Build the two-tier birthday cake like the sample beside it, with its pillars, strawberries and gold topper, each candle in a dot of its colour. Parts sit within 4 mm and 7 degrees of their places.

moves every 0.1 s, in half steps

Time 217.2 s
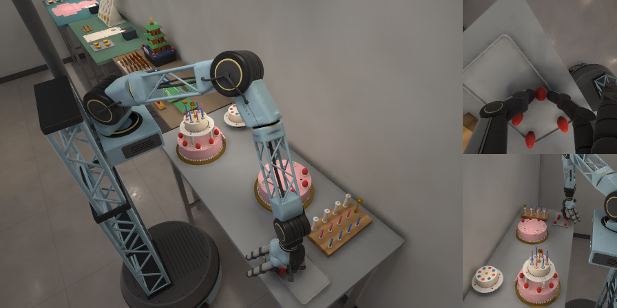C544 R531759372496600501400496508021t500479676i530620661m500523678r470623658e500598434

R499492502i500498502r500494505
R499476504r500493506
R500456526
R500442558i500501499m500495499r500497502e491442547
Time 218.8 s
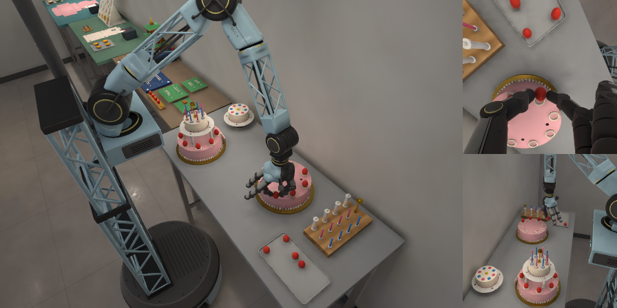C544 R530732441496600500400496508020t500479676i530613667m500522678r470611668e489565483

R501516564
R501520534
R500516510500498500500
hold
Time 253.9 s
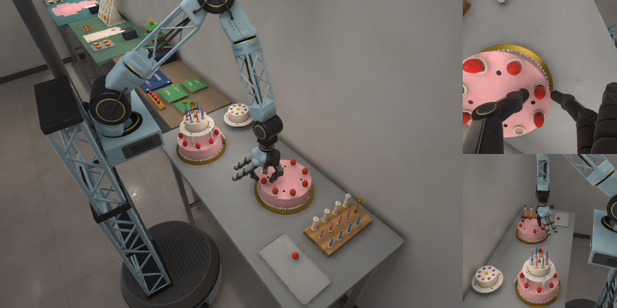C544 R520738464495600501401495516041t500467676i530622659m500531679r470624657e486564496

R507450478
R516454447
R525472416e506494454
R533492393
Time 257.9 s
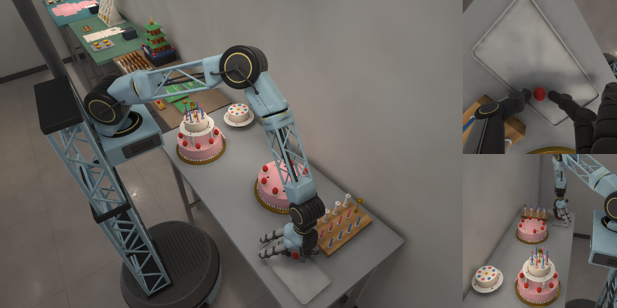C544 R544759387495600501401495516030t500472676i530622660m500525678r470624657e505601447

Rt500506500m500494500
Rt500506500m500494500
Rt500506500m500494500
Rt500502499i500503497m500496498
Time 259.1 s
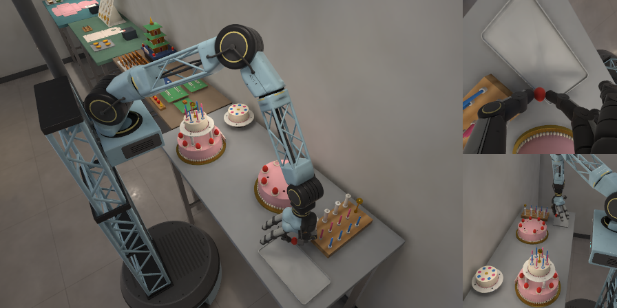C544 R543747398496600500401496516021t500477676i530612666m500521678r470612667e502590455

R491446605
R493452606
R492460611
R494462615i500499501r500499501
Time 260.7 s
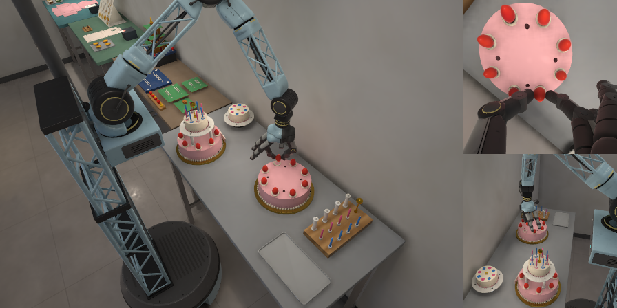C544 R537730488496600500401496516021t500477676i530611668m500521678r470611668e480566517

R497544546
R498536519
R500520503
hold
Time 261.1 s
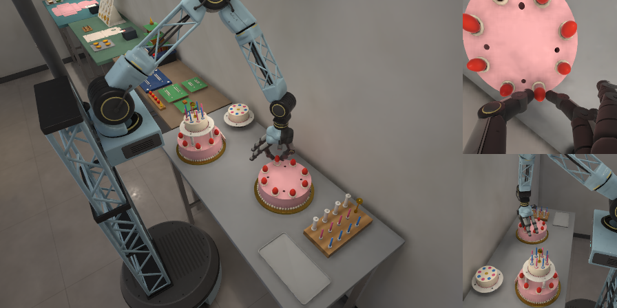C544 R537736492495600500401495516021t500477676i530611668m500521678r470611668e482571520

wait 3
R500500500
hold
hold
R500506500
R500514500
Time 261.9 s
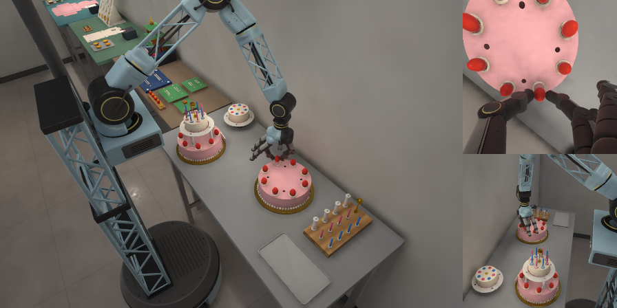C544 R537736492496600501401496516021t500477676i530611668m500521678r470611668e482571520

R498518499
R498516499
R498512499
hold
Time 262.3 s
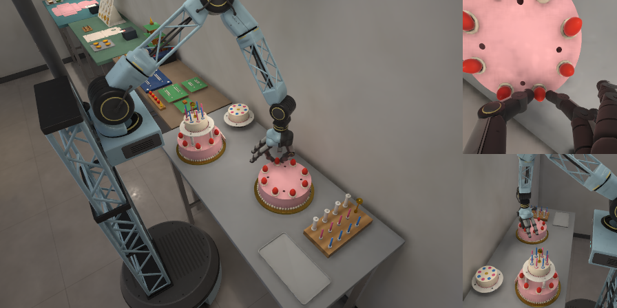C544 R537740492495600501401495516021t500477676i530611668m500521678r470611668e484573520

hold
R500500500
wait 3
Rt500501500m500497499
Rt500501500m500499500
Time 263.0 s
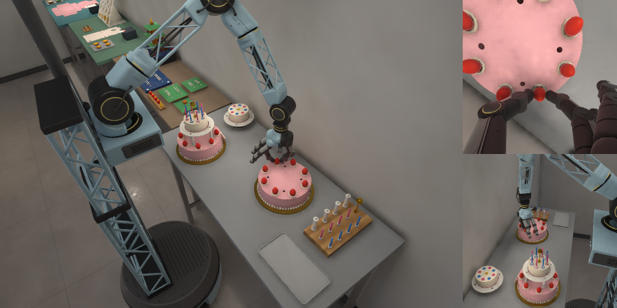C544 R537740492496600501401495516021t500477676i530611668m500521678r470611668e484573520

Rt500499500m500501500
Rm500501500
Rt500499500m500501500
Rt500498500m500501500
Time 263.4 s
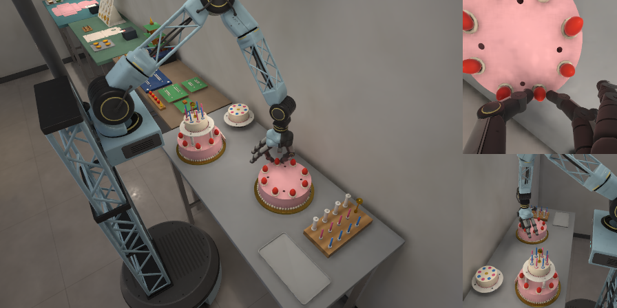C544 R537740492496600501401495516024t500475676i530611668m500522679r470611668e484573520

Rt500495500i500501499m500505500r500501499
Rt500493500i500507495m500507500r500507495
Ri500510492r500510492
Ri500510492r500510492
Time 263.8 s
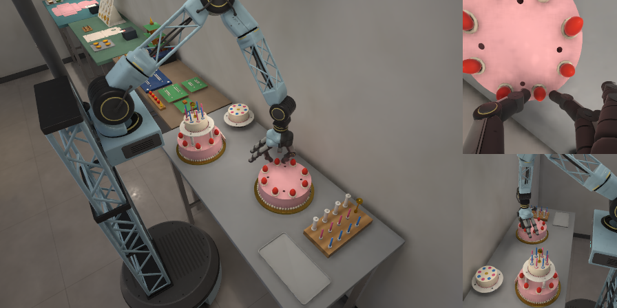C544 R537740492496600501401495516036t500469676i530618662m500529679r470618662e484573520

Ri500507494r500507494
Ri500505496r500505496
hold
hold
R500490500
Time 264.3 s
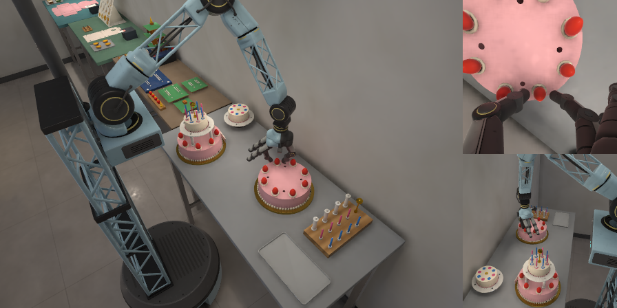C544 R537740492496600501401495516038t500468676i530625657m500529679r470625657e484573520

R500474500
R503456492
R508446476500498500500
R521446448500496500500e495470468
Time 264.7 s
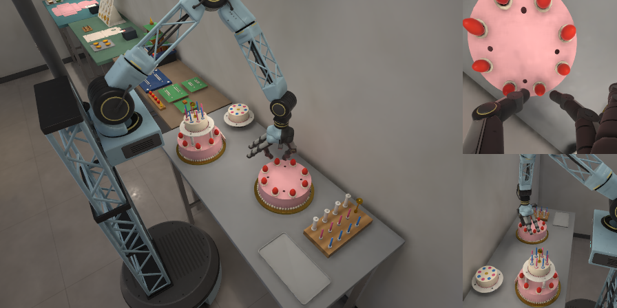C544 R538733491496600501401496516038t500468676i530625657m500529679r470625657e481569519

R531456415500494503500e511482447
R540468394500494503500e524496437
R540478387500494503500e531506435
R542484388500494500500e533512435
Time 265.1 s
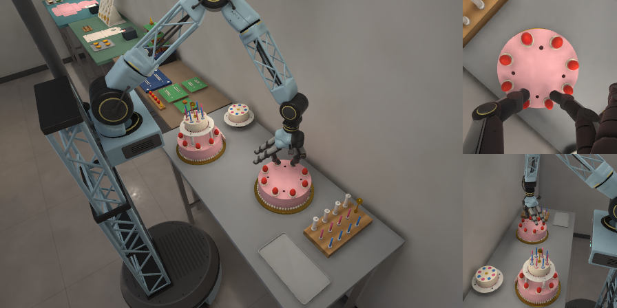C544 R545725472494600501401494512038t500468676i530625657m500529679r470625657e485567508

R540488387500492500500e535518433
R542492385499492502500e533522432
R543496386499492502500
R542500388500494500500
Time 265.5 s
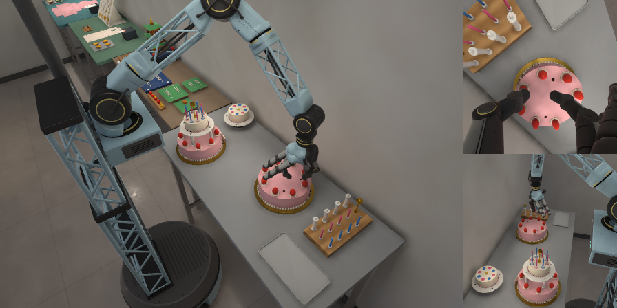C544 R553724449493600500400493506038t500468676i530625657m500529679r470625657e492571494

R542502388502494501500
R540508387500494500500
R543514386500492500500
R537522397500494500500
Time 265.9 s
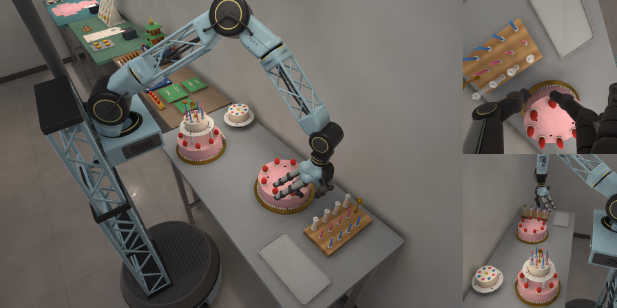C544 R561725426492600500400492501038t500468676i530625657m500529679r470625657e498580480

R531528415500496500500e526548437
R520530445498496499500e517536455
R508526473498498499500
R502518494
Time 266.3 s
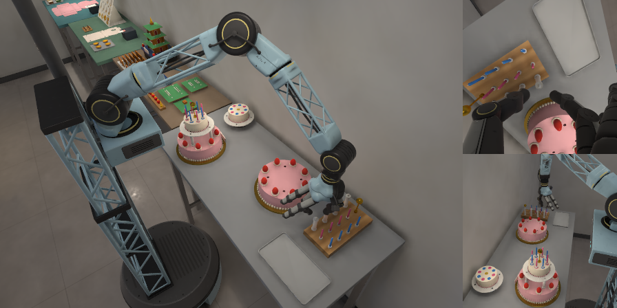C544 R566731413491600500400491498038t500468676i530625657m500529679r470625657e503588470

hold
hold
R499500502
hold
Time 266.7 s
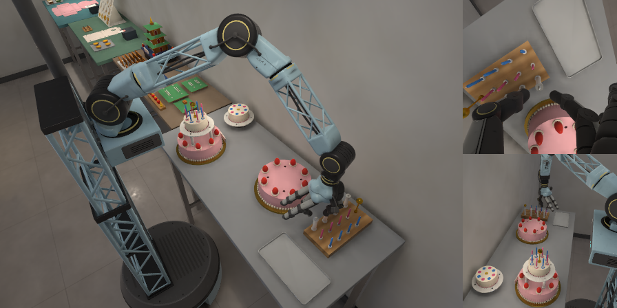C544 R566732413492600500400492499038t500468676i530625657m500529679r470625657e503589470

hold
hold
R498512499t500502500m500497499
R498526499m500496499
R498542499t500503499i500495504m500494498r500497502
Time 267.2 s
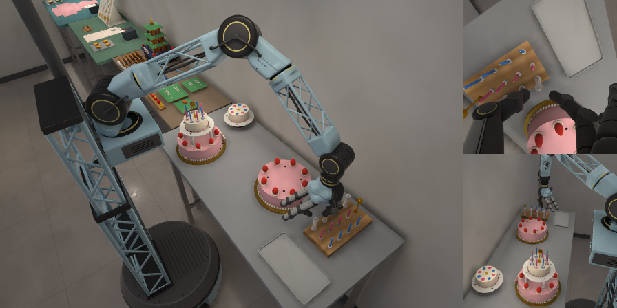C544 R566734413492600500400492499035t500469676i530625657m500527678r470625657e504590470

R500548500t500502500i500501500m500499500r500500499
R498546499t500503499i500499501m500497499r500499501
R498536499t500501500i500502498m500501501r500503498
R500524500i500501499
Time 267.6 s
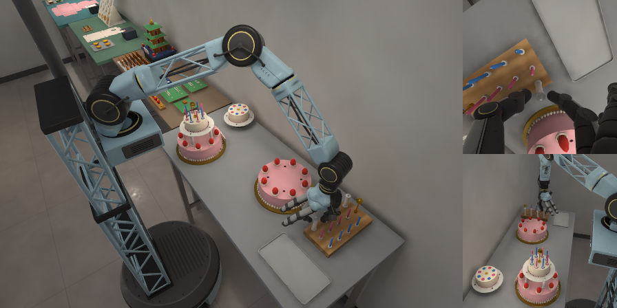C544 R566743413491600500400491499030t500472675i530623658m500524677r470624657e506596469

R500514500
R499508502
hold
hold
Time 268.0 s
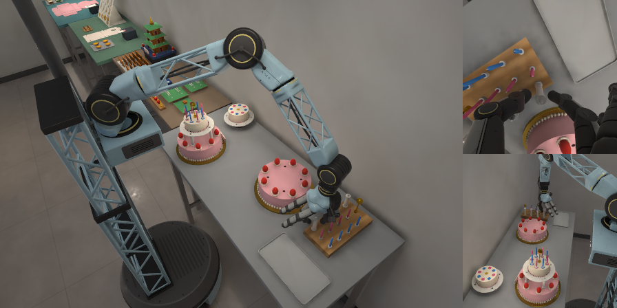C544 R566745413492600500400492499031t500471675i530624657m500526678r470624657e506598469

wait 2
Rt500503500m500496500
Rt500504500m500495500
Rt500504500m500495500
Rt500504500m500495500
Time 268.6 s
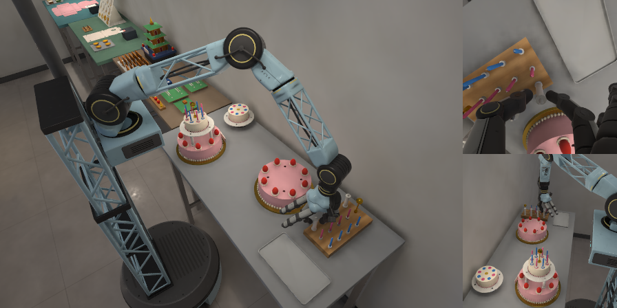C544 R566745413492600500400492499024t500475675i530624657m500522678r470624657e506598469

Rt500504500m500495500
Rt500504501m500495500
Rt500504501m500495500
Rt500504500m500495500
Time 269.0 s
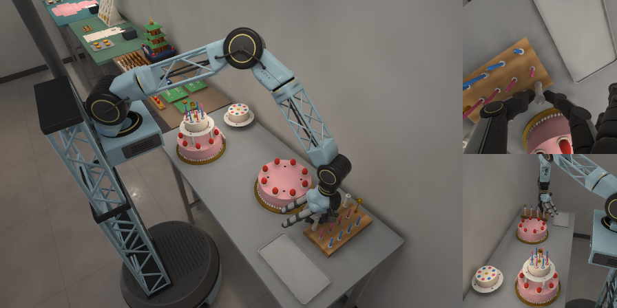C544 R566745413492600500400492499013t500479676i530624657m500516678r470624657e506598469

Rt500506500m500495500
Rt500503499i500500501m500495498
Rt500507497i500495504m500489495r500497503
Rt500510495i500493506m500482491r500493506
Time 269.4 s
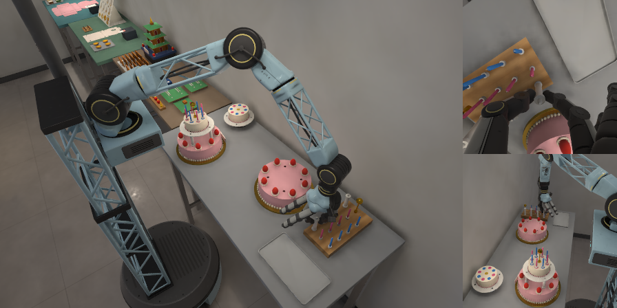C544 R566745413492600500400492499010t500481676i530622659m500514678r470623659e506598469

R500492500t500511495i500492506r500490508
R500476500t500512495i500492506m500482492
R496458502i500492506r500492506
R488442509i500492505r500492505
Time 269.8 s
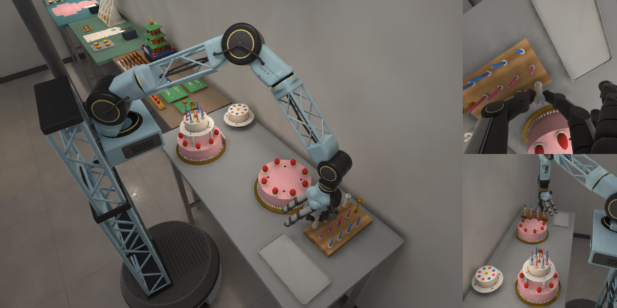C544 R565740413492600500400492499009t500481676i530612667m500514678r470612667e505595469

R470434522i500492505r500492505e474432520
R451432540i500492505r500492505e464416530
R436436556i500492505r500492505
R431440568i500492504r500493504
